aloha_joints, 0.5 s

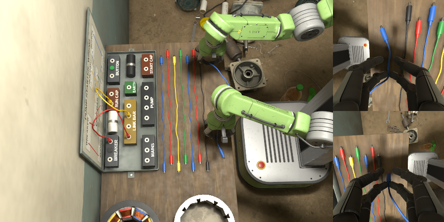R joints -9 -24 70 63 120 140 -46, 458 -164 82, 1 -10 -99, -100 1 -1, 16, tips 18 -16 147, 18 16 147, -18 8 146, -18 -9 146. L joints -18 -21 58 67 125 134 -33, 439 109 33, 0 10 -99, 100 0 0, 22, tips 18 19 147, 18 -19 147, -18 -8 144, -18 8 144. Torso joints 750. Base. Camera 609 462 1274, 1 -33 -94, -100 2 -2
[-0.310, -0.365, 1.013, 1.162, 2.177, 2.333, -0.577, 0.17, 0.018, 0.019, 0.147, 0.018, -0.019, 0.147, -0.018, -0.008, 0.144, -0.018, 0.008, 0.144, -0.157, -0.417, 1.214, 1.096, 2.096, 2.436, -0.803, 0.13, 0.018, -0.016, 0.147, 0.018, 0.016, 0.147, -0.018, 0.008, 0.146, -0.018, -0.009, 0.146, 0.750, 0.000, 0.000, 0.000]

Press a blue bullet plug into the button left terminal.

[-0.325, -0.346, 0.968, 1.165, 2.210, 2.290, -0.530, 0.17, 0.018, 0.019, 0.147, 0.018, -0.019, 0.147, -0.018, 0.001, 0.140, -0.018, -0.001, 0.141, -0.144, -0.448, 1.235, 1.098, 2.061, 2.434, -0.836, 0.13, 0.018, -0.016, 0.147, 0.018, 0.016, 0.147, -0.018, -0.015, 0.133, -0.018, 0.014, 0.133, 0.750, 0.000, 0.000, 0.000]
